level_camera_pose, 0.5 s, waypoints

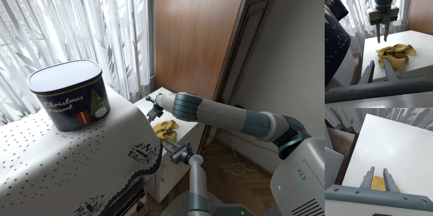R -64 827 779, -30 93 23, 60 0 80, 34. L 41 838 598, -59 36 72, 77 0 63, 33. Camera 1731, 2 67 74, 100 -2 0
R484707445470593523560500580034 L510710400441536572577500563033

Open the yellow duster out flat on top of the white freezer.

R483715430466593517546500589034 L508716403443535575580500560033
